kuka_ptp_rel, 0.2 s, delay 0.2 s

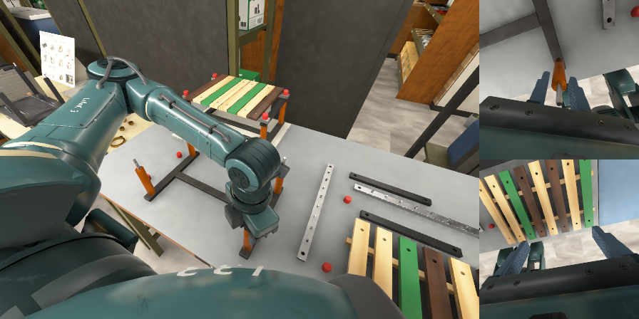R joints -9 99 26 121 -73 99 -145, 329 -378 260, 0 0 -100, 0 -100 0, 110. L joints 90 40 -100 138 82 -83 68, 275 118 111, 0 0 -100, -51 -86 0, 33. Torso joints 386. Base. Head 30 45. Camera 100 40 516, 62 35 -70, 49 -87 0

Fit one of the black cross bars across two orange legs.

L: PTP_REL {A1 3.07, A2 0.20, A3 3.63, A4 0.20, A5 5.78, A6 -1.97, A7 -0.27}
